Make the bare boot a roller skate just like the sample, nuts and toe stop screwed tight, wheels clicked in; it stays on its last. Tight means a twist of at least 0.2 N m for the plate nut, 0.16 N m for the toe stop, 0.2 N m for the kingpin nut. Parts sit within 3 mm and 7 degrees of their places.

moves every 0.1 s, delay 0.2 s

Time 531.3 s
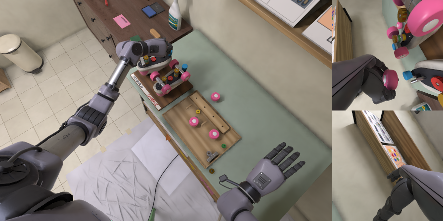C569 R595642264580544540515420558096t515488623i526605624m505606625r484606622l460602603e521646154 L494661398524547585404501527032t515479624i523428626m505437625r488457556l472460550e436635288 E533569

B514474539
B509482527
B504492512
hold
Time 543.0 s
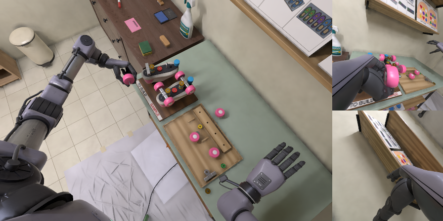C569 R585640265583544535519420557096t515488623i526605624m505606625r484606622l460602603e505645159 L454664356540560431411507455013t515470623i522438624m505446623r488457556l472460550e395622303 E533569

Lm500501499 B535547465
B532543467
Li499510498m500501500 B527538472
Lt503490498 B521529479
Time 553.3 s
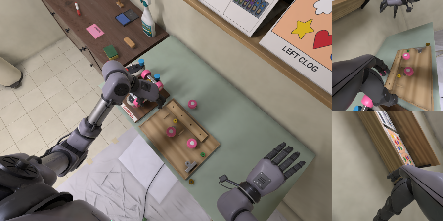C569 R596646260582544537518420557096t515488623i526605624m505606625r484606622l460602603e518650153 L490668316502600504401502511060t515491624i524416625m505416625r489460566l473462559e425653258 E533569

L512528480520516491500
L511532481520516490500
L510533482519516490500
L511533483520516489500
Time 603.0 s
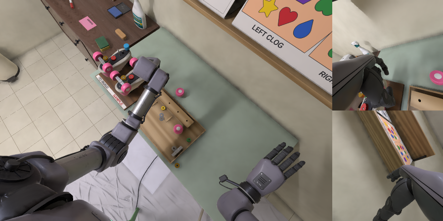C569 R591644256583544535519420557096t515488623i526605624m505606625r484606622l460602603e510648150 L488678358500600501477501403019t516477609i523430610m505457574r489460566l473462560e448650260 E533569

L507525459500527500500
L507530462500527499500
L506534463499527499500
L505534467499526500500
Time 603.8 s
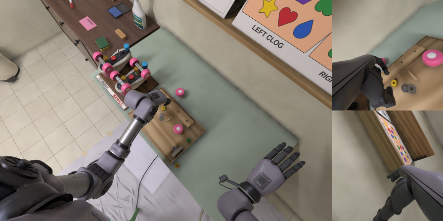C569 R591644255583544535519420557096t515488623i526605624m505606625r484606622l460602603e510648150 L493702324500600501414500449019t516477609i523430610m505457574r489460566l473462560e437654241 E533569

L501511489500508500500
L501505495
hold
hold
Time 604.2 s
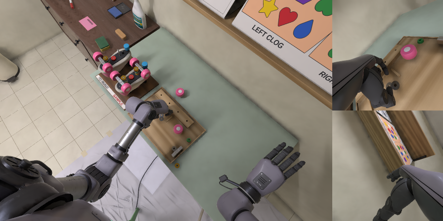C569 R591644255583544535519420557096t515488623i526605624m505606625r484606622l460602603e510648150 L494709318500600501407500464019t516477609i523430610m505457574r489460566l473462560e436654239 E533569

hold
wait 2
L499500500
L499500500500501500500
hold
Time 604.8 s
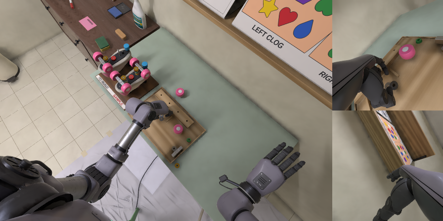C569 R590644255583544535519420557096t515488623i526605624m505606625r484606622l460602603e510648150 L494709318500600500407500464019t516477609i523430610m505457574r489460566l473462560e436654239 E533569

hold
hold
L500505500
L500511500
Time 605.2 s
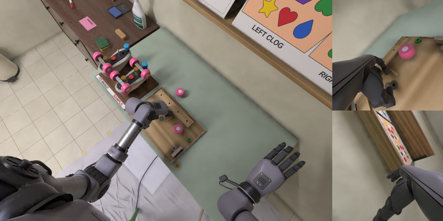C569 R590644255583544535519420557096t515488623i526605624m505606625r484606622l460602603e510648150 L494709318500600500406500465019t516477609i523430610m505457574r489460566l473462560e436654240 E533569

L500514500
L500514500
L500513500
L500510500
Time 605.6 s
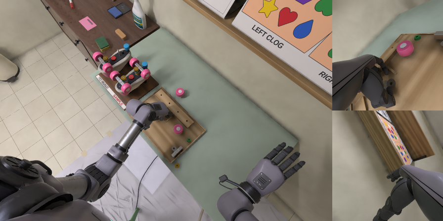C569 R590644255583544535519420557096t515488623i526605624m505606625r484606622l460602603e510648150 L494715318500600500406500465019t516477609i523430610m505457574r489460566l473462560e436654240 E533569

L500505500
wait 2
Lt500497500i500503500
L500501499t500495500i500504500
Li500504500
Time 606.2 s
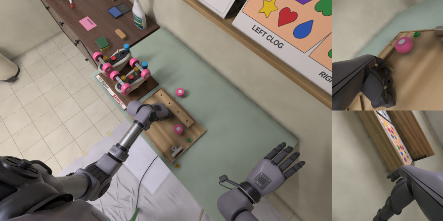C569 R590644255583544535519420557096t515488623i526605624m505606625r484606622l460602603e510648150 L494717318500600500406500465018t516477608i523431609m505457574r489460566l473462560e436654241 E533569

Li500504500
L500501499i500504501
Lt500503500i500500501
Lt500501499i500501499m500500499r500500499l500500499
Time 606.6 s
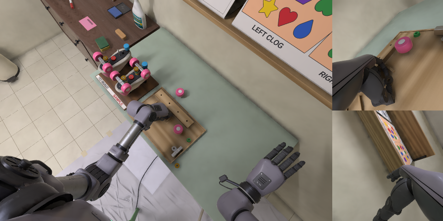C569 R590644255583544535519420557096t515488623i526605624m505606625r484606622l460602603e510648150 L494717318500600500406500465012t516473608i523435609m505457574r489460566l473462560e436654241 E533569

Lt500498499i500502498m500500497r500500497l500500497
Lt500496500i500504499
Lm500500497r500500497
Lt500497500m500500497r500500497l500500498
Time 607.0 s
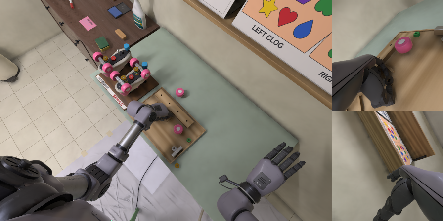C569 R590644255583544535519420557096t515488623i526605624m505606625r484606622l460602603e510648150 L494717318500600500406500465012t516473607i522437608m505456572r489460564l473462558e436654241 E533569

Lt500497499i500503499m500500497l500500498
Lt500496499m500500497r500500497l500500498
L500501500i500504499m500500497l500500498
Lm500500497r500499498l500499498
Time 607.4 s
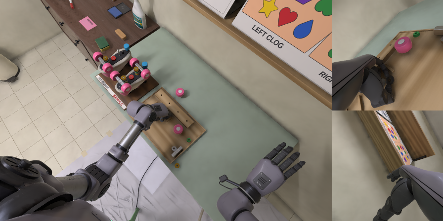C569 R590644255583544535519420557096t515488623i526605624m505606625r484606622l460602603e510648150 L494717318500600500406500465009t515471607i522438609m505456569r489460561l473462555e436654241 E533569

Lr500499498
Lm500499498l500499499
hold
Lr500499499l500499499
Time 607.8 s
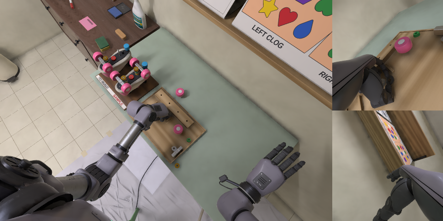C569 R590644255583544535519420557096t515488623i526605624m505606625r484606622l460602603e510648150 L494717318500600500406500465009t515471607i522439609m505456565r488459558l473461553e436654241 E533569

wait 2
L500499500
L500496500
L500493500i500503499
L500493500t501498499i500502499m500500501r500500501l500500501
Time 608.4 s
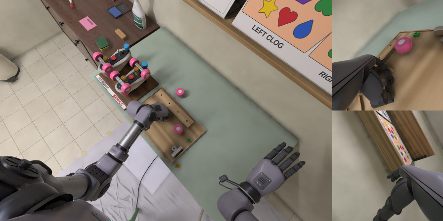C569 R590644255583544535519420557096t515488623i526605624m505606625r484606622l460602603e510648150 L494716318500600500406500465009t515471608i522439609m505455564r488458557l472460552e436654240 E533569

L500493500m500500502r500500502
L500495500
Li500501500l500501501
hold
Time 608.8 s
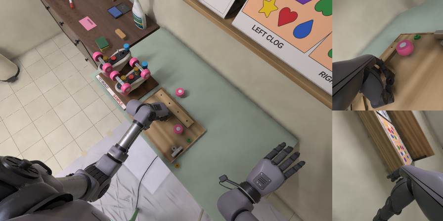C569 R590644255583544535519420557096t515488623i526605624m505606625r484606622l460602603e510648150 L494714318500600500406500465010t515472608i522439609m505455566r488458559l472460553e436654240 E533569

Lt501496499i500502500m500501501
hold
L497500499
L492502498
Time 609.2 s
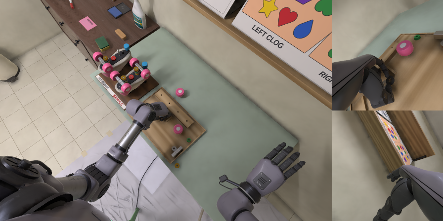C569 R590644255583544535519420557096t515488623i526605624m505606625r484606622l460602603e510648150 L494713318500600500406500465009t516471608i522439609m505456567r488458559l473461554e436654240 E533569

L488504497
L488505497
L491506498
L496507499
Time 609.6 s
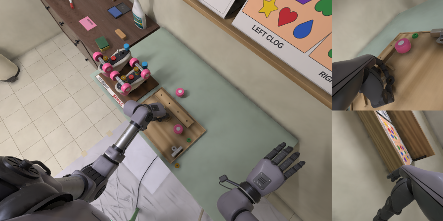C569 R590644255583544535519420557096t515488623i526605624m505606625r484606622l460602603e510648150 L489715317500600500406500465009t516471608i522439610m505456567r488458559l473461554e432654239 E533569

L499506499
L500503500
Lr500501501
Li500503499l500500501
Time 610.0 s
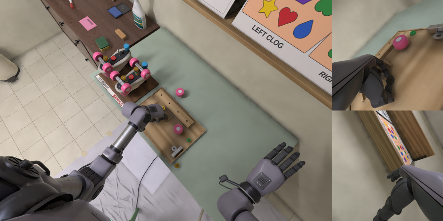C569 R590644255583544535519420557096t515488623i526605624m505606625r484606622l460602603e510648150 L488717317500600500406500465009t516471608i522439610m505456567r488458559l473461554e431654239 E533569

hold
Lt500498500i500502500
Lt500499500i500501500r500499499l500500499
Lt500501500i500499500
hold
Lt500502500i500498500
Lt500502500i500498500
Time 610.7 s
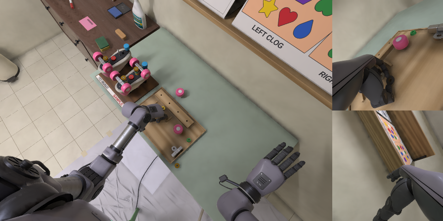C569 R590644255583544535519420557096t515488623i526605624m505606625r484606622l460602603e510648150 L488717317500600500406500465010t515472608i522438609m505456567r488458559l473461553e431654239 E533569

Lt500506501i501493500r500500501l500500501
Lt500508502i501490501m500500504r500501504l500501503
Lt500508501i501490501m500500505r500501505l500501504
Li501493501m500500505r500501505l500501504
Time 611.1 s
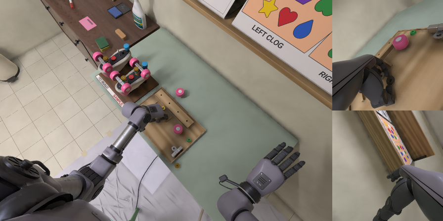C569 R591644255583544535519420557096t515488623i526605624m505606625r484606622l460602603e510648150 L488717317500600500406500465017t516476608i523432609m505457568r488458560l473462554e431654239 E533569

Lt500504500m500500503r500501503l500500503
Lt500501500i500499500m500500503r500501502l500500502
Lt500496500i500504499m500500501r500501500
Lt500494500i499505499m500500497r500500497l500500497
Ll500500497
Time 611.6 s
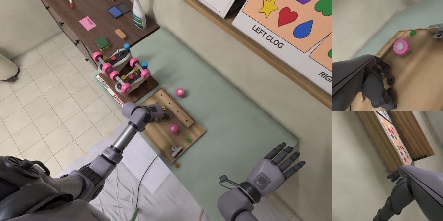C569 R590644255583544535519420557096t515488623i526605624m505606625r484606622l460602603e510648150 L488717317500600500406500465024t516481608i523427609m505457574r489460565l473462559e431654239 E533569

L501501498m500500497r500500497
L503502496499500500500t500498500i500502500m500500497r500500497l500500498
L500500500500500500500t501498500m500500497l500500498
Lt501498500i500502500m500500497r500500497l500500498
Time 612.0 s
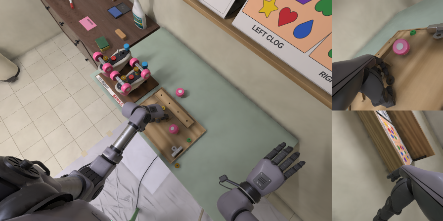C569 R590644256583544535519420557096t515488623i526605624m505606625r484606622l460602603e510648150 L488717316500600500406500465016t515475608i523432608m505457570r489460562l473462556e431654239 E533569

Lt500498500m500500497r500499498l500499498
Lm500500497r500499498
Lm500499498r500499499
Lt499503501i500498501m500500504r500500504l500500503
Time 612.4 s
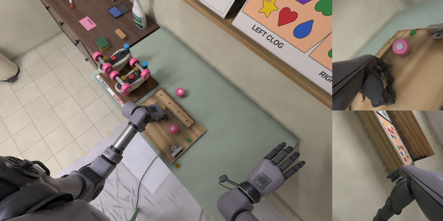C569 R590644255583544535519420557096t515488623i526605624m505606625r484606622l460602603e510648150 L488717317500600500406500465013t516473608i523434608m505456566r488459559l473462554e431654239 E533569

Lt500505501i500496501m500500506r500501506l500501505
L502501498m500500506r500501506
L503502497t500505501m500500505r500501505l500501504
L503502497i500498501m500500504l500500502
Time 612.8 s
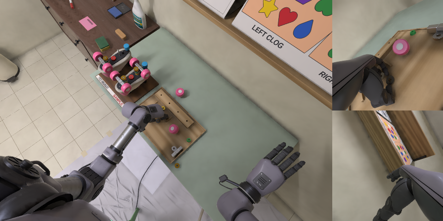C569 R590644255583544535519420557096t515488623i526605624m505606625r484606622l460602603e510648150 L488717317500600500406500465016t515475608i523432609m505456570r489460563l473462557e431654239 E533569

Lt500503501
hold
L500502498i500498501
Lt501501501
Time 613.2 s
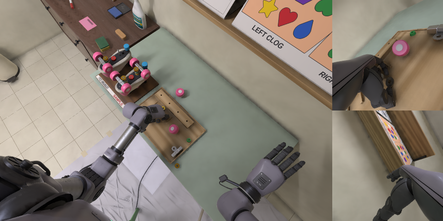C569 R590644255583544535519420557096t515488623i526605624m505606625r484606622l460602603e510648150 L489717316500600501406500465020t515478608i523430609m505456574r489460566l473462559e432654238 E533569

L500502497499500500500
Li500498501
L499502497
Lt501500501
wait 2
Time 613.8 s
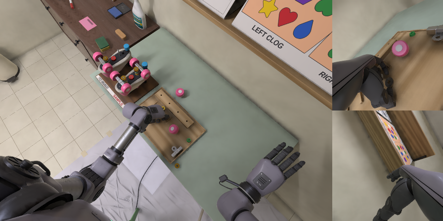C569 R590644255583544535519420557096t515488623i526605624m505606625r484606622l460602603e510648150 L489717315500600500406500465020t516478609i523429610m505456574r489460566l473462559e432654238 E533569

Lt500497500i500503500
Lt500495500i500505500
L500502498
Li500505500
L500501499i500505500
Li500505500
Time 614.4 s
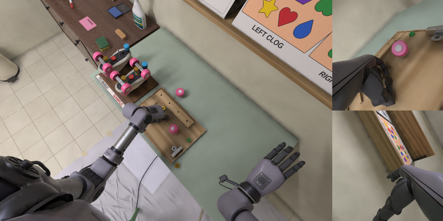C569 R590644255583544535519420557096t515488623i526605624m505606625r484606622l460602603e510648150 L489717315500600500406500465014t516474608i523434609m505456574r489460566l473462559e432654238 E533569

Lt500498500i500505500
Lt500499500i500500501
Lt500499499i500501499m500500499r500499499
Lt500497499i500503498m500500497r500500497l500500497
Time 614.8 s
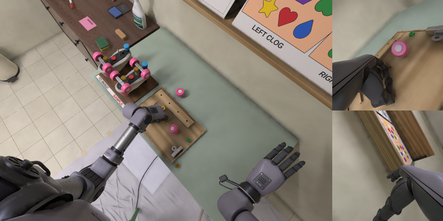C569 R590644255583544535519420557096t515488623i526605624m505606625r484606622l460602603e510648150 L489717315500600500406500465011t516473608i522439610m505456574r489460566l473462559e432654238 E533569

hold
L500501500t501496499i500504499m500500497r500500497
Lm500500497r500500497l500500498
Li500504499m500500497r500500497l500500498
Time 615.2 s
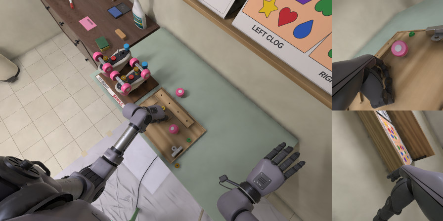C569 R590644255583544535519420557096t515488623i526605624m505606625r484606622l460602603e510648150 L489717315500600500406500465010t515472608i522439609m505456571r489460563l473462557e432654238 E533569

Lm500500497r500500497l500500498
Lm500500497r500500497l500500498
hold
Lm500500497r500499498l500499498
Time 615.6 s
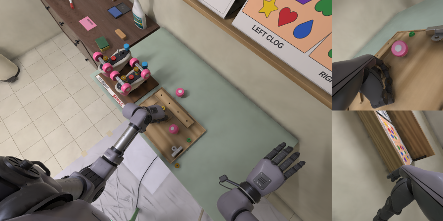C569 R590644255583544535519420557096t515488623i526605624m505606625r484606622l460602603e510648150 L489717315500600500406500465010t515472608i522439609m505456568r489460560l473462554e432654238 E533569

hold
hold
Lm500499499r500498499l500499499
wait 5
L500499500
L500497500
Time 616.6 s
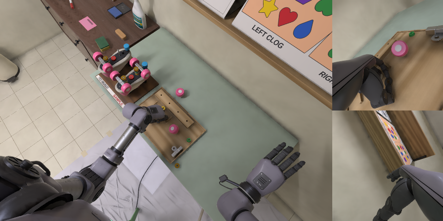C569 R590644255583544535519420557096t515488623i526605624m505606625r484606622l460602603e510648150 L489717315500600500406500465010t515472608i522439609m505455564r488457557l472461552e432654238 E533569

L500495500t501495499i500504499
L500493500
L500493500
L500494500i500505498
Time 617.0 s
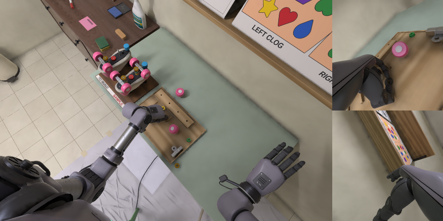C569 R590644255583544535519420557096t515488623i526605624m505606625r484606622l460602603e510648150 L489715315500600500406500465009t516472608i522440610m505455564r488457557l472461552e432654238 E533569

L500497500
L500499500
hold
hold
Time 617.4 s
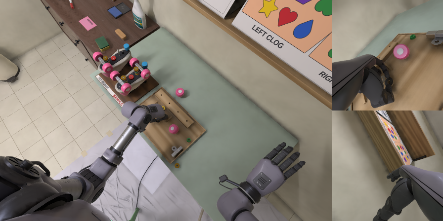C569 R590644255583544535519420557096t515488623i526605624m505606625r484606622l460602603e510648150 L489713315500600500406500465009t515471609i522440610m505455564r488457557l472461552e431654237 E533569

L497493505500497500500
L494486510500495500500
L490478516500492500500
L486469522500488500500
L483461528499485500500
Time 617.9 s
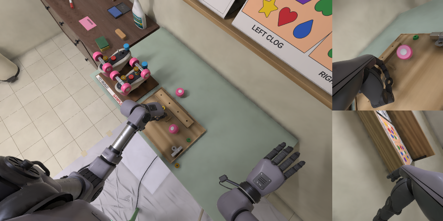C569 R590644255583544535519420557096t515488623i526605624m505606625r484606622l460602603e510648150 L487709318500600500408500460009t515471609i522440610m505455564r488457557l472461552e429654239 E533569

L480456532500483500500
L479453534500482501500
L479453534500482501500
L478453535500482500500
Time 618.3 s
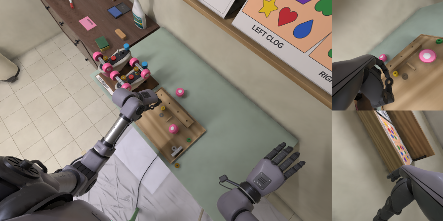C569 R590644256582544535519420557096t515488623i526605624m505606625r484606622l460602603e510648150 L479691331500600499421500439009t515471609i522440610m505455564r488457557l472461552e421652249 E533569

L476457538500482500500
L472470544500481500500
L469485549500481501500
L467495551500481501500
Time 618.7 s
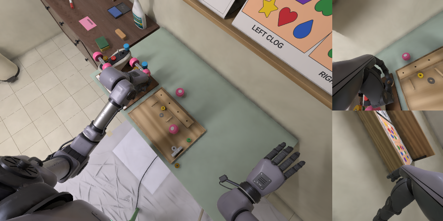C569 R590644255582544535519420557096t515488623i526605624m505606625r484606622l460602603e510648150 L469672347500600499441500420009t515471609i522440610m505455564r488457557l472461552e413647265 E533569

L466500553501481500500
L466503554501482500500
L466505553501482501500
L467507551501482501500
